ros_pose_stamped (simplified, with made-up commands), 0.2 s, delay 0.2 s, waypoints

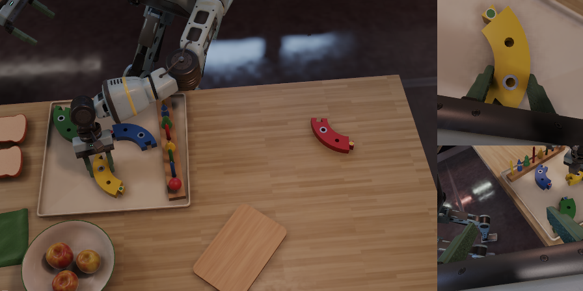R 441 -169 243, -11 82 -56, 99 15 2, 110. L 705 159 23, 32 28 -90, 66 -75 0, 51. Base. Camera 1291 867 1464, -48 -25 -84, -43 90 -2
right_pose: {position: {x: 0.4405, y: -0.1691, z: 0.2433}, orientation: {x: -0.572, y: -0.673, z: -0.313, w: 0.350}}
right_gripper: {position: 0.1100}
left_pose: {position: {x: 0.7052, y: 0.1593, z: 0.0234}, orientation: {x: -0.913, y: -0.345, z: -0.204, w: 0.078}}
left_gripper: {position: 0.0512}
base: {forward: 0.0000, left: 0.0000, turn_left: 0.000}

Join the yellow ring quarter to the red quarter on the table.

left_pose: {position: {x: 0.7052, y: 0.1597, z: 0.0348}, orientation: {x: -0.915, y: -0.340, z: -0.203, w: 0.081}}
left_gripper: {position: 0.0426}
base: {forward: 0.0003, left: 0.0001, turn_left: 0.000}
